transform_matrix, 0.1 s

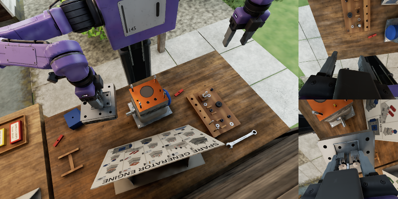R 356 -299 1069, 0 0 -100, 96 -26 0, 55. L 390 267 1126, 0 0 -100, -35 -94 0, 60. Base. Camera 673 -217 1539, -43 16 -89, 43 90 -4
right matrix: 0.264 0.964 -0.003 0.356 0.964 -0.264 0.005 -0.299 0.004 -0.004 -1.000 1.069; gripper: 0.055
left matrix: 0.938 -0.346 -0.003 0.390 -0.346 -0.938 0.002 0.267 -0.003 -0.001 -1.000 1.126; gripper: 0.060
base: 0.000 0.000 0.000

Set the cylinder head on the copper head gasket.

right matrix: 0.452 0.892 0.002 0.358 0.892 -0.452 -0.001 -0.281 0.000 0.002 -1.000 1.090; gripper: 0.045
left matrix: 0.938 -0.345 -0.001 0.389 -0.345 -0.938 0.002 0.268 -0.002 -0.002 -1.000 1.126
